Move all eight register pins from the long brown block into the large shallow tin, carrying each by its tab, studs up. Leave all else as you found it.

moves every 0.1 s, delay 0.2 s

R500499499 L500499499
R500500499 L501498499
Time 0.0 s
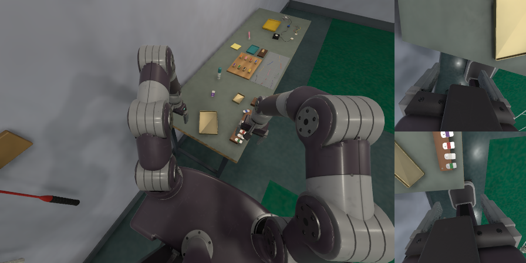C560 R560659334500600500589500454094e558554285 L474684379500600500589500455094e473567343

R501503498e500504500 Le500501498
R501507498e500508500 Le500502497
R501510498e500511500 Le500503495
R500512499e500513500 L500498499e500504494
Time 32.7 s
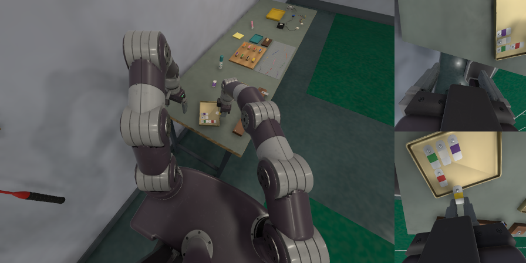C560 R534674381503599512511488599019e542591312 L474659379500600500589500455094e473552331

R497503499500499500500
hold
hold
hold
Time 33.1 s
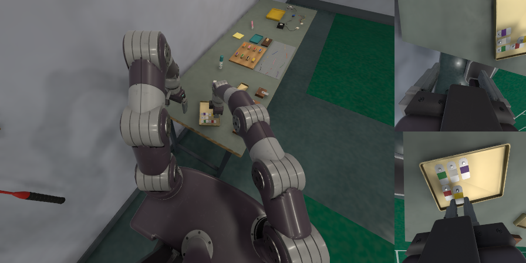C560 R529677381503599512505488599019e540593313 L474659379500600500589500455094e473552331

hold
R500507499500499501500
R500514499500498502500
R500513499501499502500
R501508499501500501510
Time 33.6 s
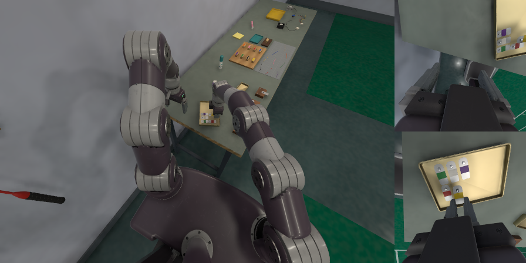C560 R529678382502599512505488599019e540594313 L474659379500600500589500455094e473552331

R501502498500500500506
hold
hold
R500499499
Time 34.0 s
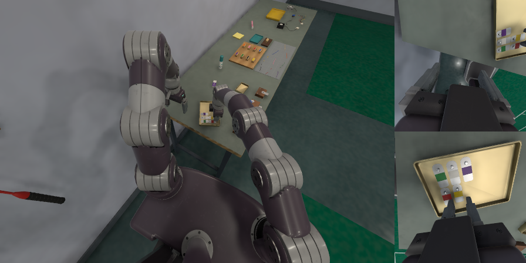C560 R529683382501599512504488599029e541597313 L474659379500600500589500455094e473552331

hold
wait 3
R501489499
R503480499501501500500
R514478500501504501500
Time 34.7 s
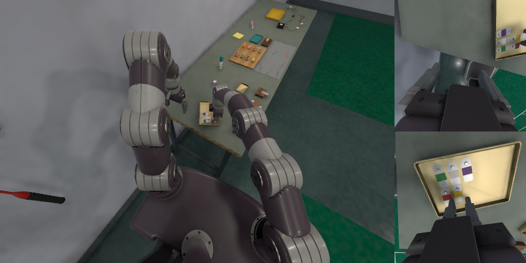C560 R529682382501599512504488599025e541597313 L474659379500600500589500455094e473552331

R528482501501508501500
R539485502501510501500
R545488502501511500500
R547492502501511500500
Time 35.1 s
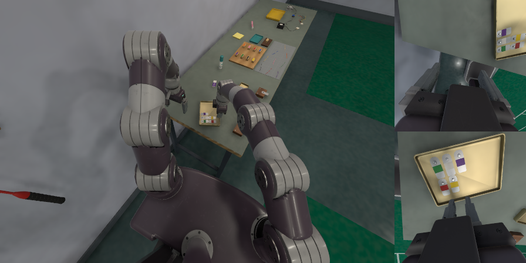C560 R535675382501599513510487599025e544590312 L474659379500600500589500455094e473552331

R548495503502511501500
R547497502502511501500
R547498502501511500500
R547500503501511500500
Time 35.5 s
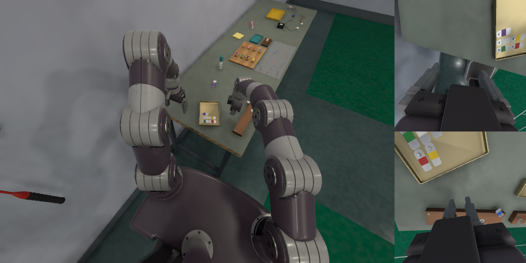C560 R554671384502599515526485595025e555587312 L474659379500600500589500455094e473552331

R547502503502511501500
R548504502502511501500
R546506502502510500500
R537506502502509500500
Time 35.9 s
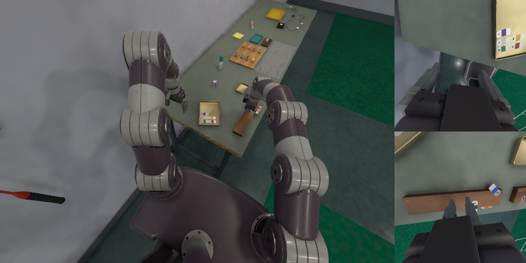C560 R575672385503599517542484589025e565589313 L474659379500600500589500455094e473552331

R525505500502507500500
R513502500501504500500
R503501499
R500500499
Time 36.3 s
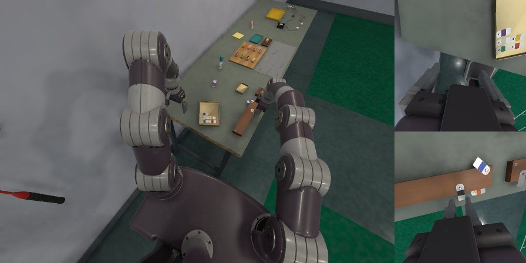C560 R590674387504598518554482583025e573595313 L473659379500600500589500455094e472552330

hold
hold
R500504499
R500509500
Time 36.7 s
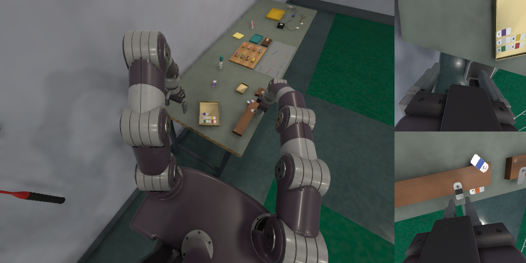C560 R591675387504598518554482582025e574596313 L474659379500600500589500455094e472552331

R501513501500499500500
R501513501
R501509500
hold
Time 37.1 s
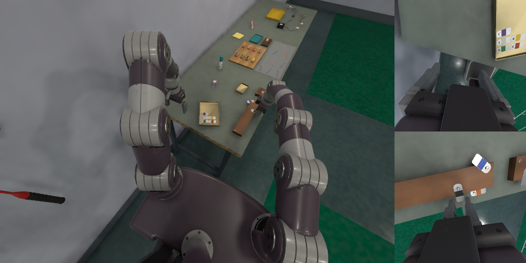C560 R592679387504598518554483582025e574599314 L474659379500600500589500455094e472552331

hold
R500499498500500500497
hold
R500499499500500500497
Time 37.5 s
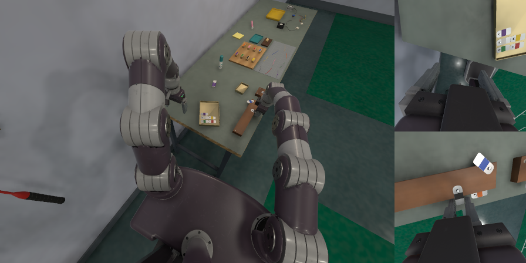C560 R592681388504598518554482582025e574602314 L473659379500600500589500455094e472552331

hold
R500499498501500500497
hold
hold
